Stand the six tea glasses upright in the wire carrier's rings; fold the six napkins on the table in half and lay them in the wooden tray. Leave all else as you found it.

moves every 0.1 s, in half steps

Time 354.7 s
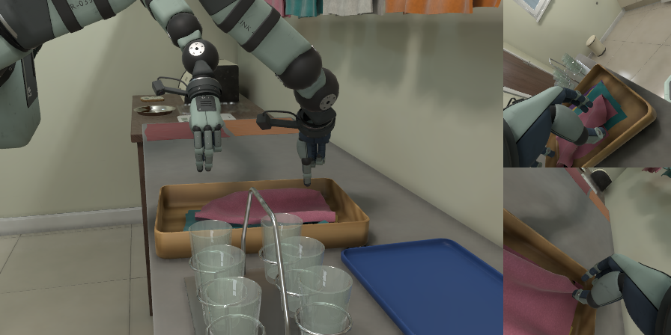C517 R525569461500600500514500599011t512523605i513556606m505537562r492534556e475478407 L478560459500600500479500598040t513487604i520434606m505434605r492466556e434468521

R494466480500492500500
R492470471500490500500
R490474466500488500500i500501500
R489478465500486500500
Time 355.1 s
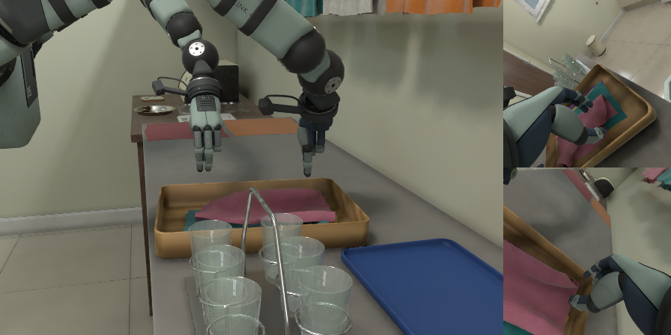C517 R524562456500600500508500600025t512513605i513566605m505537562r492534556e473474403 L478560459500600500479500598040t513487604i520434606m505434605r492466556e434468521

R490482470500486500500
R491486476500488500500
R494490482500492500500
R494492487500494500500
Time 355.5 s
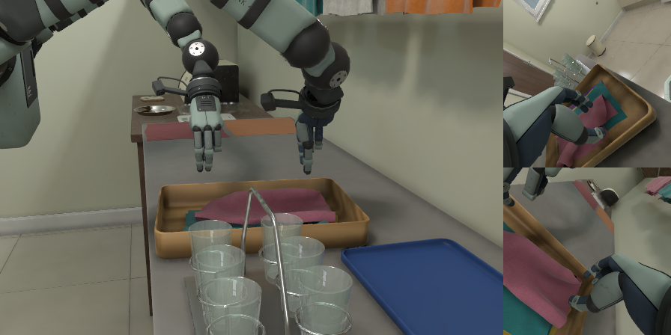C517 R522558449500600500498500600026t512513605i513566605m505537562r492534556e472472399 L478560459500600500479500598040t513487604i520434606m505434605r492466556e434468521

R497494493
hold
R497498501
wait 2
Rt500498500i500504500m500500503
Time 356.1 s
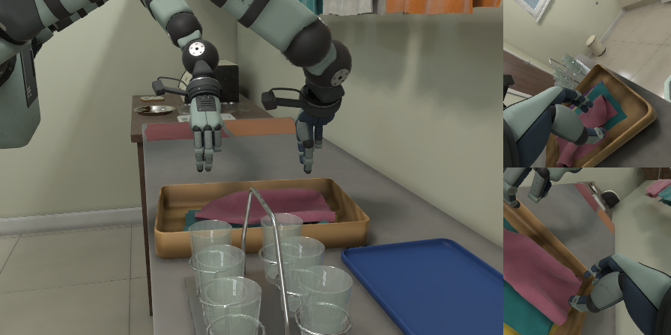C517 R522558448500600500497500600026t512513605i513566605m505537563r492534556e472472399 L478560459500600500479500598040t513487604i520434606m505434605r492466556e434468521

Rt500491501i502511501m499504519
Rt500483500i504516501m499524537
Rt500480499i506518499m500543537
Rt500485498i504510498m501544522
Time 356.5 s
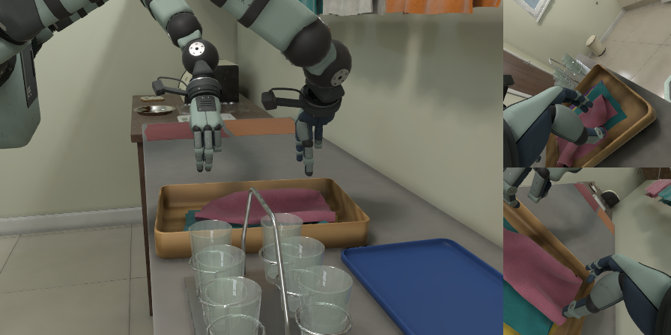C517 R522558448500600500497500600060t512498605i517583606m504557599r492534556e472472399 L478560459500600500479500598040t513487604i520434606m505434605r492466556e434468521

Ri503506498m501531506
Rm501516500
hold
Rt501501501i501501500m500497500 Lt500498500i500502500m500502500
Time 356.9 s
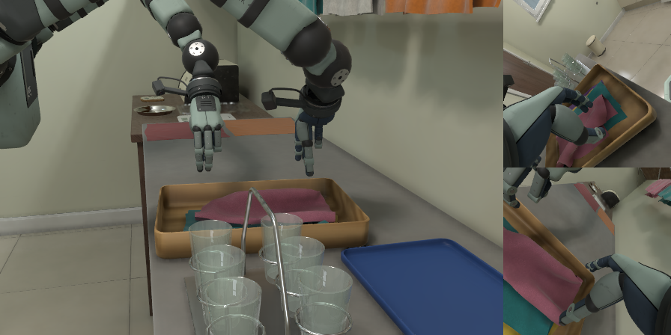C517 R522558448500600500497500600081t512490603i519586605m506589605r492534556e472472399 L478560459500600500479500598040t513487604i520434606m505434605r492466556e434468521

R498500499t500505501i501497500m500492500 L499500497500502500500t500495500i500505500m500505500
R499504497t500508501i500493500m500489500 L500502493t500492499i500504499m500504499r500500499
R501506494498498499500t500511501i500491500m500489500 L501506487500504500500t500499500i500501500m500501500r499500500
R501508491t500510500i500490499m500489500 L501508482500506500500t500498500i500502500m500501500r499500500
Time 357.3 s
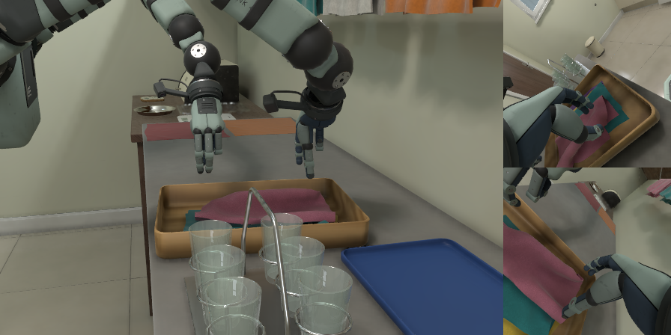C517 R523559447500600500496500600064t512500606i520577606m505576605r492534556e473473399 L478561457500600501482500598031t513482604i520438605m505438605r491466555e435468519

R501512491500498500500t500507499i500490499m500489500 L502510478500508500500t501489498i499507499m500506499r500500499
R502514489500498500500t500506499i500490500m500489500 L501510475500508500500t500500501i500501500m500501500r501500500
R505514489500496500500t500507500i500490500m500490500 L504510474500508500500t500503500
R505514489500496500500t500510500i500495500m500495500 L504512474499508502500t499506501m500498501
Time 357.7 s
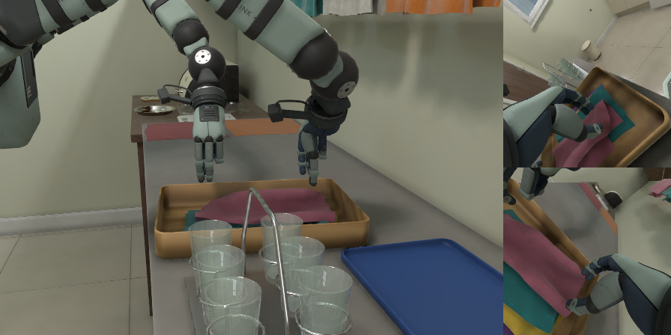C517 R524562445500600500494500600043t512508605i520564605m505563605r492534556e474476398 L480564451500600501488499599028t513480604i520440605m505440605r492466555e438471515

R503514490500496500500t500511500i500495500m500496500 L504512474497508501500
R502514489t500502500i500498500 L502512473498508499500t500501500
R502516489500498500500t501511498i500492499m500492498r500500498 L501514475500508500500
R502518489500496500500t500501500i500499500m500499500r500499500 L502516478500508500500
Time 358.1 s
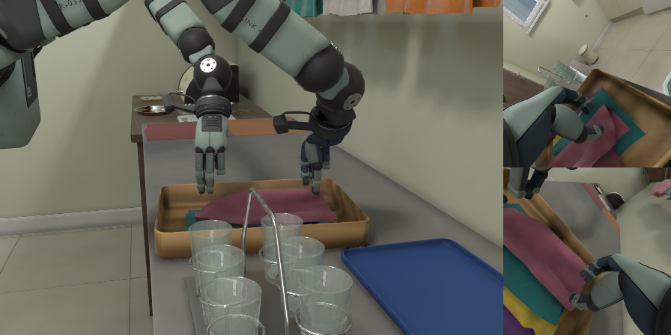C517 R525566442500600500491500600027t513518604i520559605m505557604r492534555e476479397 L481567446499600500494500600030t513482604i520439605m505439605r492466555e441475510

R502522492t500503500i500499500m499500500 L501520482
R501526494i500502501m500504501r500500501 L501522487498504499500
R499526497i500501500 L499526490
R498526499 L500526493
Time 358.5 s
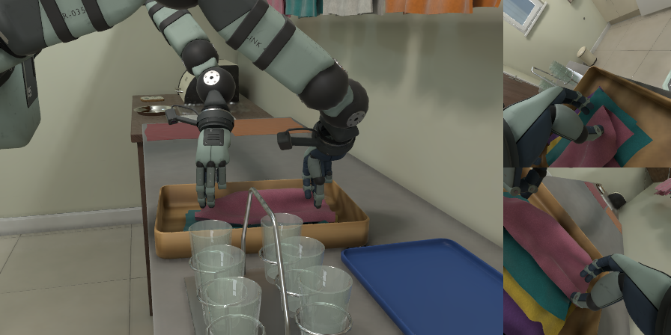C517 R526572441500600500491500600029t513518604i520560605m505561605r492534556e477484396 L481572443499600499496501600030t513482604i520439605m505439605r492466555e444480507

R498522499 L500524496
R497520498 L498520499
R498514499 L497514501
R497510501 L497510501
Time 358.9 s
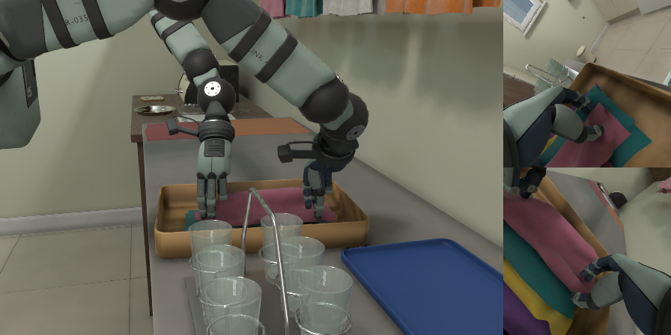C517 R526576441500600500491500600030t513518604i520560605m505561605r492534556e478487397 L482576442500600499496501600030t513482604i520439605m505439605r492466555e445483506

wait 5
L496498502
hold
hold
hold
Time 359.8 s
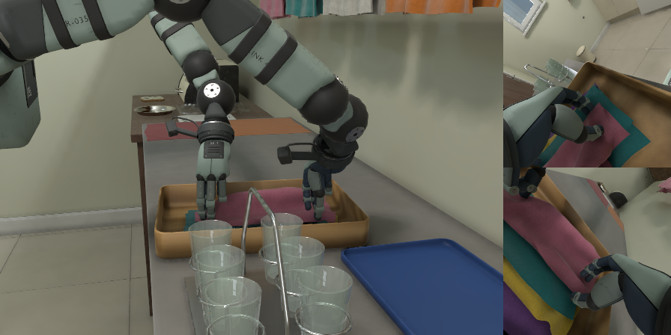C517 R526576441500600500491500600030t513518604i520560605m505561605r492534556e479487397 L482577442500600499496501600030t513482604i520439605m505439605r492466555e445483506

R497500501500498500500
L499500502
hold
L497502501
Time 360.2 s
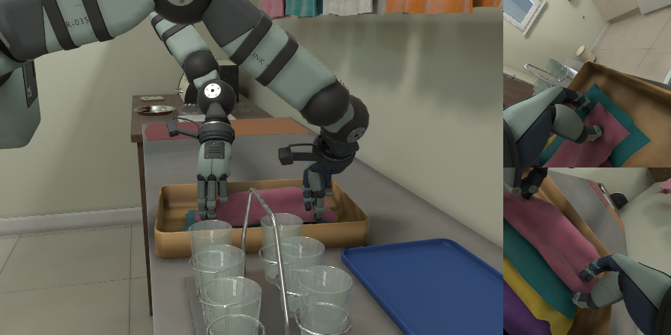C517 R526576441500600500490500599030t513518604i520560605m505561605r492534556e479488397 L482577442500600499496500600030t513482604i520439605m505439605r492466555e445483506

R497500501
L496502502
R497500501
L497502501
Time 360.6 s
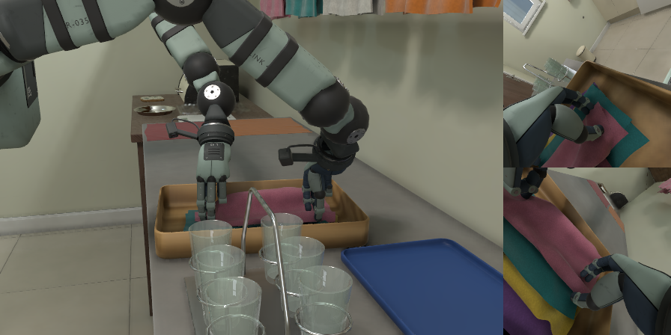C517 R526577441500600500490500599030t513518604i520560605m505561605r492534556e479488397 L482578442500600500496500600030t513482604i520439605m505439605r492466555e445484506

R496500502
hold
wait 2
R497500501t500504500i500497500m500496500 L497500501t500497500i500503500m500504500
R496504500t500505500i500496500m500495500 L497504501t500495500i500505500m500505500
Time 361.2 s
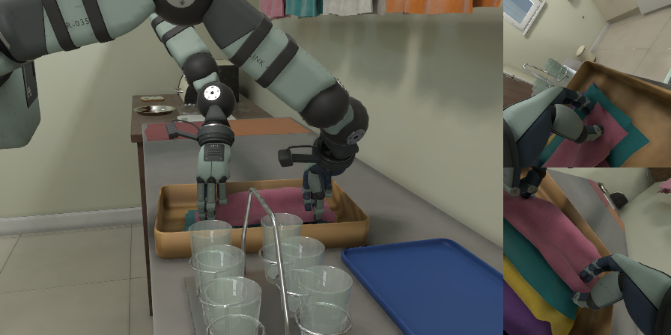C517 R526577441500600500490500599026t513520604i520559605m505559605r492534556e479489397 L482578442500600499496500600027t513481604i520441605m505441606r492466555e445484506

R497502498t500505500i500496500m500495500 L498504499i500505500m500506500
R499500495t500504500i500496500m500495500 L498500496t500496500i500505500m500506500
R499498495t500504500i500496500m500495500 L497498493t500496500i500505500m500506500
R497498493t500504500i500496500m500495500 L497498493t500496500i500505500m500506500
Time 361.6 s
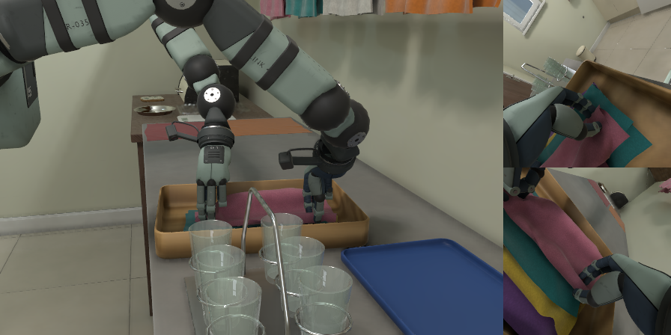C517 R526578440500600500490500599015t513525604i520554605m505553605r492534556e479489396 L482579441500600499496501600015t513476604i520447605m505449606r492466555e446485505

R497498493t500504500i500496500m500495500 L498498496t500496500i500505500m500506500
R498498496t500504500i500496500m500495500 L498498496t500496500i500505500m500506500
R498498496t500504500i500496500m500495500 L499498495t500496500i500505500m500506500
R497498493t500504500i500495500m500494500 L497498493t500495500i500506500m500506500
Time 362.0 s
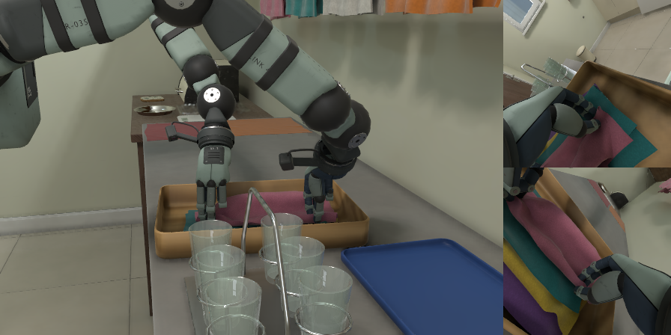C517 R527578438500600500490500599007t513529605i520550605m505547606r492534556e479489396 L482579440500600499496501600006t513472605i520452606m505455606r492466555e446485504

R497498493t500505500i500495500m500494500 L497498493t500495500i500506500m500506500
R498496496t500505500i500495500m500494500 L498498496t500494500i500508499m500506499
Rt499505500i500495500m500494500 L498500499t500493500i499508498
R498498499t499507499i500495499m500495499 Lt500492499
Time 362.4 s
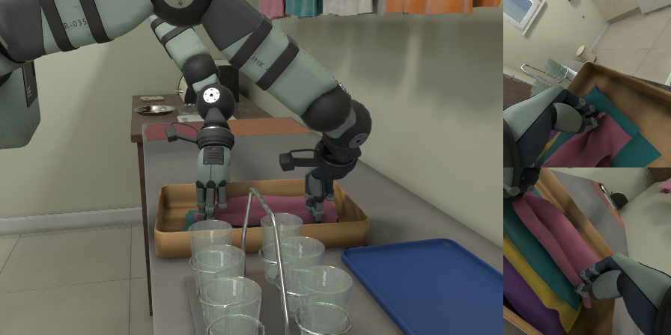C517 R527578437500600500490500599000t513531606i520544606m506542607r492534556e479489395 L482579439500600499496501600000t512470606i520459605m506458607r492466555e446485503

Rt500509499i500494499 Lt501489497m499507497
Rt500511497i499496499m499493497 Lt503477491i497509496m498512493r500500498
Rt502523490i497491496m498487493r500500498 Lt504467483i495514493m497517489
Rt503536483i494484493m497482489 Lt505464481i494514493m497518488r500500497
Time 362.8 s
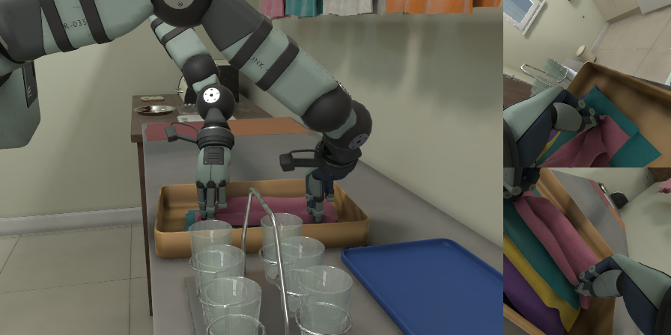C517 R527578437500600500490500599000t513532606i520542605m506542607r492534555e479489395 L482579439500600500496500600000t512468605i519465603m505459607r492466554e446485503

Rt504538481i494484492m497482488r500500497 Lt505466482i496509495
Lr500500498
Rr500500498 Lr500500498
Rr500500498 L497498501r500500498
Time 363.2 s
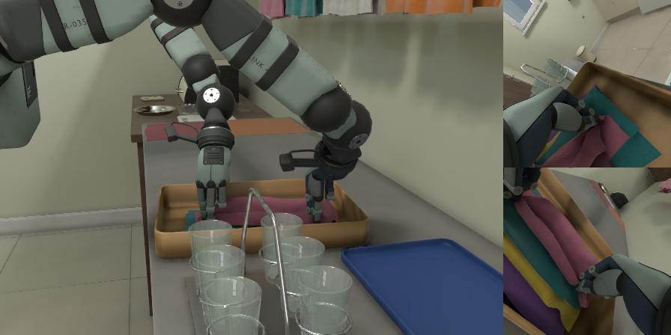C517 R527578437500600500490500599000t514535606i521542605m505541607r492534552e479489395 L482579439500600500496500600000t511467605i518465603m505459607r492466551e446485503

R496492502r500500498 L497494501500502500500r500500498
R496486502r500500498 L497488501r500500498
R497478501r500500498 L497480501501500498500r500499498
R496472502r500501498 L496472502
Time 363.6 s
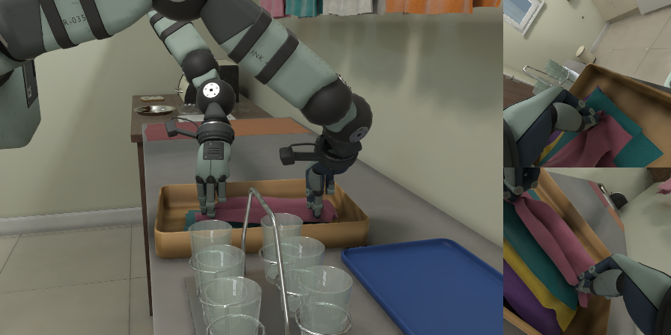C517 R527575437500600500490500599000t514535606i521542605m506541607r492534550e478487395 L482576439500600500497500600000t511466605i518465603m505459607r492466549e445483503

R494466506r500501498 L496464502
R494462510498498499500 L495460504500498500500r499499499
R493460515r500501499 L494460506500496500500
R493462519500498500500r500501499 L493462508500496500500
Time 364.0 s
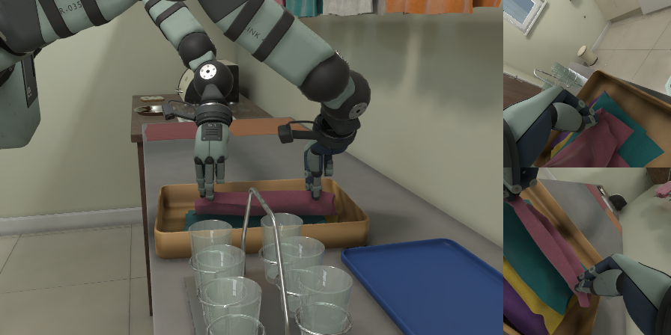C517 R526567439500600499489501599000t514535606i521542605m506541607r492535548e476482395 L481568439500600500495500600000t511466605i518465603m505459607r491464547e443477504

R491462523500496500500 L493462508500496500500r500499499
R491462523 L493462508500496500500
R491464523500498500500 L493464508500494500500
R491464523500496500500 L493464508500494500500
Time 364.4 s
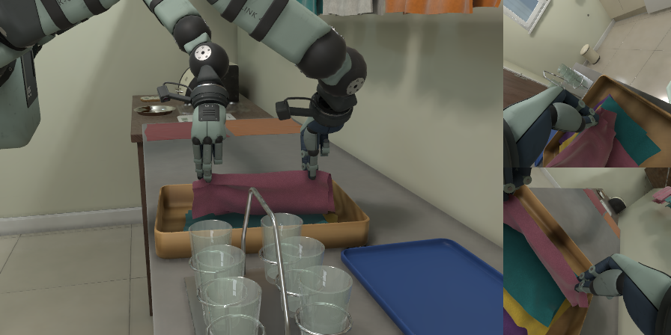C517 R525560444500600499487501599000t514535606i521542605m506541607r492536547e475477397 L480560441500600500491500600000t511466605i518465603m505459607r491463547e440472507

R492468521 L494468506500496500500
R492474516500498500500 L494472506
R494480510 L495480504500498500500
R495484509 L495486504
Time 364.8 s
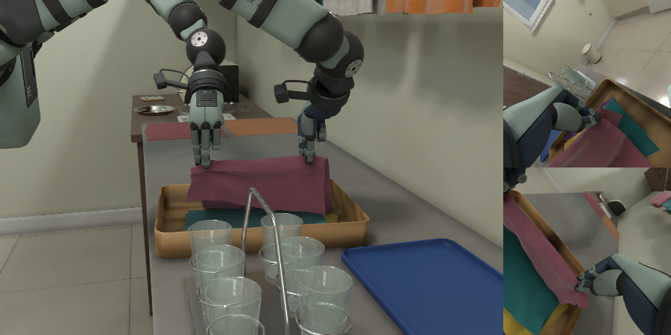C517 R524554447500600499485501599000t514535606i521542605m506541607r492536547e473474398 L480555442500600500489500599000t511466605i518465603m505459607r491463547e437468508

L498492503500498500500
hold
hold
hold
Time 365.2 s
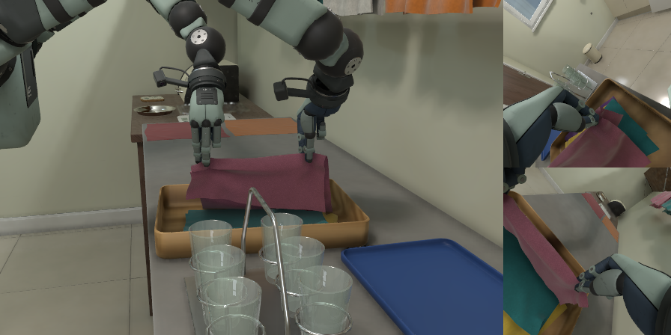C517 R524554447500600499485501599000t514535606i521542605m506541607r492536547e473474399 L480554442500600500488500599000t511466605i518465603m505459607r491463547e437467508

R497498501 L497498501
hold
hold
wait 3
R495488504500498500500 L496490502
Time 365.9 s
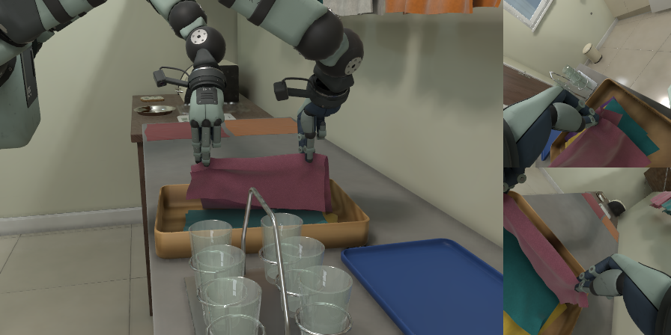C517 R524554447500600499485501599000t514535606i521542605m506541607r492536547e473474398 L480554442500600500488500599000t511466605i518465603m505459607r491463547e437467508

R494478506 L494478506
R492466509 L492466509500498500500
R490456513 L491456511
R490442517501498498500 L491444515500496500500
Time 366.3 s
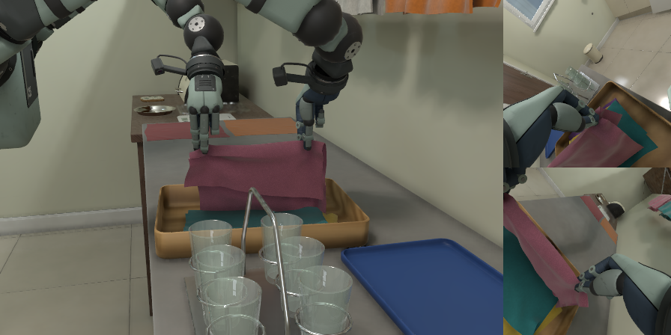C517 R523549449500600500484500599000t514535606i521542605m506541607r492536547e471471398 L479549443500600501488499599000t511466605i518465603m505459607r491463547e434463510

R488436523 L489436519
R483440532500498500500 L485438528498496499500e469474532
R480448541500496500500 L482448538e466478540
R477462554 L478462552500496500500e467480543
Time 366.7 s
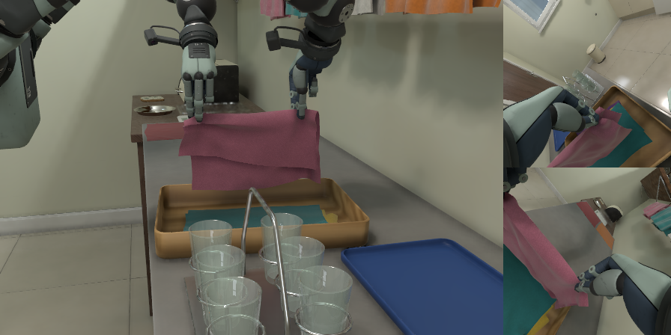C517 R520535455501600500482500598000t514535606i521542605m506541607r492536547e468465400 L476535449500600500485500599000t511466605i518465603m505459607r491463547e426457516

R474476562500498500500 L477476561e466484545
R472488565 L475488564500498500500e465490546
R472494565500498500500 L474494566500498500500e465494546
R472494565 L474496566
